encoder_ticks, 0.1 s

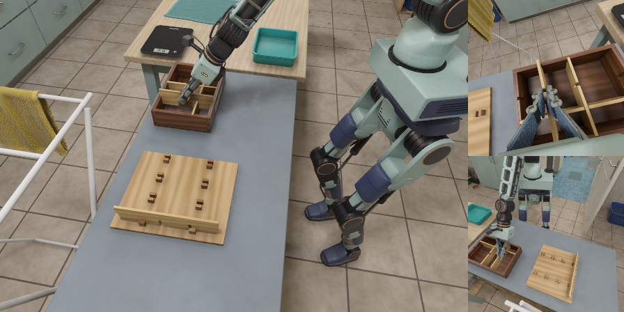R joints -5 51 -19 101 -70 -6 87, 665 -131 73, 51 -18 -84, -32 -95 1, 6. Torso joints 411. Base. Camera 663 674 720, -13 -64 -76, -98 17 2
1991,2630,1836,3192,1254,1982,3036,6,411,0,0,2048

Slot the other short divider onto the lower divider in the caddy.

1983,2645,1826,3185,1266,1976,3033,0,411,0,0,2048
